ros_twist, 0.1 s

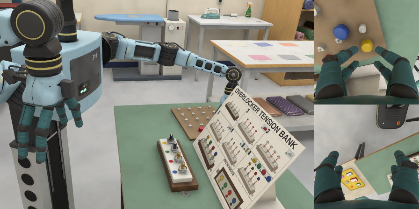R 260 -397 348, 0 0 -100, 0 100 0, 112, tips 19 -66 131, 19 66 131, -19 66 131, -19 -66 131. L 593 344 46, 3 -26 -97, 100 9 0, 34, tips 18 25 131, 19 -25 131, -19 -25 131, -19 25 131. Base. Camera 578 -807 660, -23 87 -44, 96 28 5

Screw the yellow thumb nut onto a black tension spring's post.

right_twist: {linear: {x: 0.000, y: 0.000, z: 0.000}, angular: {x: 0.00, y: 0.00, z: 0.00}}
right_gripper: {position: 0.112}
right_thumb: {thumb_x: 0.000, thumb_y: 0.000, thumb_z: 0.000}
right_index: {index_x: 0.000, index_y: 0.000, index_z: 0.000}
right_middle: {middle_x: 0.000, middle_y: 0.000, middle_z: 0.000}
right_ring: {ring_x: 0.000, ring_y: 0.000, ring_z: 0.000}
left_twist: {linear: {x: -0.005, y: -0.001, z: -0.016}, angular: {x: 0.00, y: 0.03, z: 0.00}}
left_gripper: {position: 0.024}
left_thumb: {thumb_x: 0.000, thumb_y: 0.000, thumb_z: 0.000}
left_index: {index_x: 0.000, index_y: 0.000, index_z: 0.000}
left_middle: {middle_x: 0.000, middle_y: 0.000, middle_z: 0.000}
left_ring: {ring_x: 0.000, ring_y: 0.000, ring_z: 0.000}
cmd_vel: {linear: {x: 0.000, y: 0.000}, angular: {z: 0.00}}
